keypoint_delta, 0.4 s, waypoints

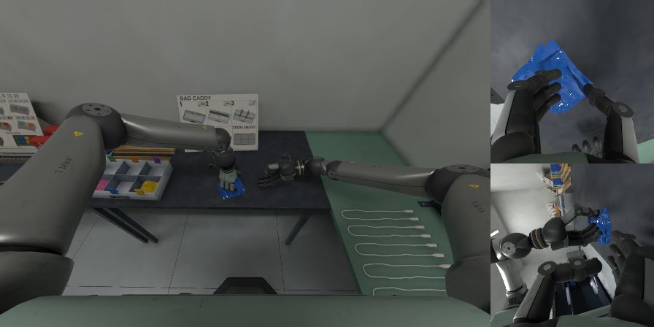R 63 555 430, -98 21 1, 21 98 -1, 21, tips 0 27 111, 23 66 147, 0 66 147, -23 65 147. L -59 647 442, 7 98 18, 35 -19 92, 35, tips 0 27 145, 23 -25 146, 0 -25 147, -23 -26 147. Base. Head 0 49. Camera 1430, 0 75 66, 100 0 0

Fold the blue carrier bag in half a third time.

R500500500501505500499496500t500500500i500500500m500500500r500500500 L501502488470499510500501494t500500500i500499500m500500500r500499500
